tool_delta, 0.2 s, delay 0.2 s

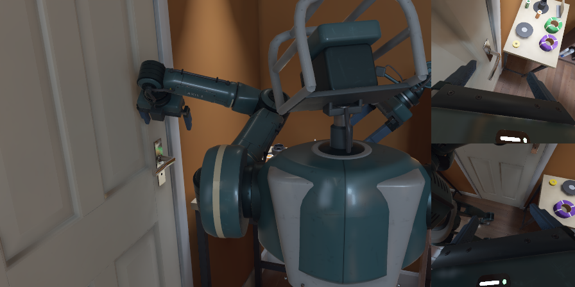R 326 361 1075, -75 66 7, -3 -14 99, 110. L -153 348 1228, 5 74 67, 96 14 -23, 110. Base. Camera 719, -2 32 95, 100 6 0

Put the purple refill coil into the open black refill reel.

R500500500 L500500500500500500500 B561436573
